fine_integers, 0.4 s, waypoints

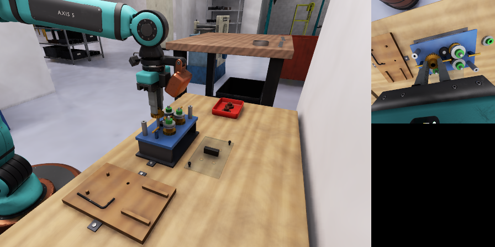R 685 182 155, 0 0 -100, 9 100 0, 22. Camera 952 -309 412, -29 82 -49, 94 33 0
68457,18214,15463,-1479,-31366,8,2207

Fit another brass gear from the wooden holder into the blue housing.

68487,18196,14149,-1479,-31367,-7,1717
